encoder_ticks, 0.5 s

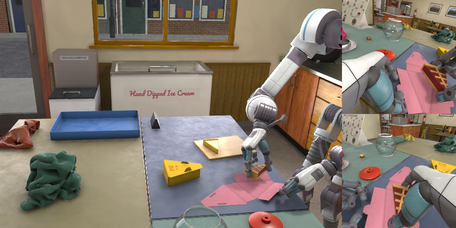R joints 45 14 -48 93 17 -62 63, 722 132 66, 3 46 -89, 100 -4 1, 56, tips 22 6 154, 22 111 157, 9 54 84. L joints 28 49 -36 102 29 -33 79, 692 238 29, 25 -62 -75, -93 -37 -1, 20, tips 24 -30 133, 26 -87 136, 9 -54 93. Torso joints 540. Base. Camera 1598 901 722, -48 -80 -36, -86 50 3
2565,2203,1507,3107,2243,1338,2760,56,22,6,154,22,111,157,9,54,84,2367,2607,1637,3208,2381,1669,2951,20,24,-30,133,26,-87,136,9,-54,93,540,0,0,2048

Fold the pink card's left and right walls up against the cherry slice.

2523,2190,1539,3134,2139,1303,2861,41,24,39,152,25,75,156,9,55,80,2372,2610,1628,3199,2392,1677,2938,21,24,-29,133,26,-87,136,9,-54,92,541,0,0,2048
